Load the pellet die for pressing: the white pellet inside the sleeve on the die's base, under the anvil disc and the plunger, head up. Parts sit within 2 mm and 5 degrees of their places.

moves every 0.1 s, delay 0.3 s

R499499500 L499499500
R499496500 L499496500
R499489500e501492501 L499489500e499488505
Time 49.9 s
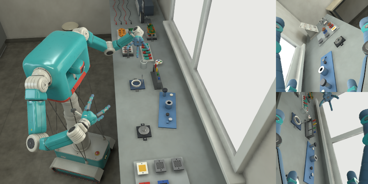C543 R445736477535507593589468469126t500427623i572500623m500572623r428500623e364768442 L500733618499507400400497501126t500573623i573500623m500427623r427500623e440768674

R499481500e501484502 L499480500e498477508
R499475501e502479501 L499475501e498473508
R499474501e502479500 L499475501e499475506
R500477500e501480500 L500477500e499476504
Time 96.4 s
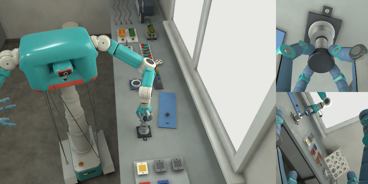C543 R341720452597507523524468409126t500427623i572500623m500572623r428500623e268753498 L511774489500600500459500409032t500522623i523500622m500476623r477500623e514730560

L500497502i482498492r519498491
Li482498492m500521490r519498491
Li482498492r519498491
Li482498492r519498491
Li482498492r519498491
L499499500i482498492r519498491
L499501500i482498492r519498491
L499502500i482498492r519498491
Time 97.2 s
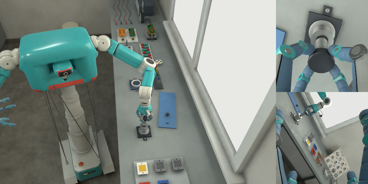C543 R341720452597507523524468408126t500427623i572500623m500572623r428500623e268753498 L511774489500600500459500409032t500522623i523500622m500476623r477500623e514730561

L499503501i482498492r519498491
L499503501i482498492r519498491
L499503501i482498492r519498491
L499502500i482498492r519498491
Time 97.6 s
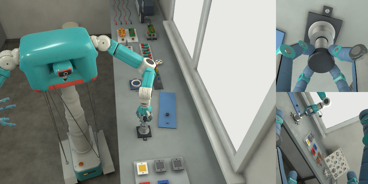C543 R341720452597507523524468408126t500427623i572500623m500572623r428500623e268753498 L511775489500600500459500409032t500522623i523500622m500476623r477500623e514730560

L500502500i482498492r519498491
L500503501i482498492r519498491
L499503501i482498492r519498491
L499503501i482498492r519498491
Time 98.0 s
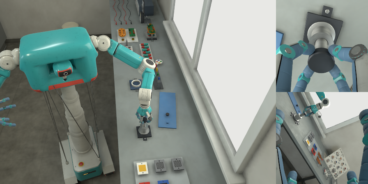C543 R341720452597507523524468408126t500427623i572500623m500572623r428500623e268753498 L510778489500600500459500409032t500522623i523500622m500476623r477500623e514731561

L500503501i482498492r519498491
L500502501i482498492r519498491
Li482498492r519498491
Li482498492r519498491
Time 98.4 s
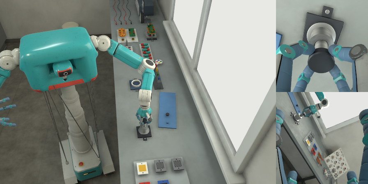C543 R341720452597507523524468408126t500427623i572500623m500572623r428500623e268753498 L510780489500600500459500409032t500522623i523500622m500476623r477500623e513732561

L500498501i482498492r519498491
Li482497492m501521489r519497491
Li482497492m501521489r519497491
Li482497492m501521489r519497491
Li482497492m501521490r519497492
Li482497492m501521490r518497491
L500499501t500494498i490499497m500511496r510499497
Lt500501500i499500500m500501500r501500500
Lt500502500i501500500m500499500r499500500
Lt500503500i503500500m500497500r498500500
Lt500503500i504500500m500497500r497500500
Lt500508500i508500500m500492500r492500500
Lt500512500i512500500m500489500r487500500
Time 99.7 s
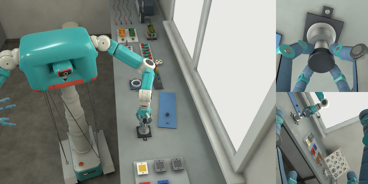C543 R341720452597507523524468409126t500427623i572500623m500572623r428500623e268753498 L510780489500600500459500409036t500524623i525500623m500474623r476500623e514732561

Li510500500m500491500r489500500
Lt500507500
hold
hold
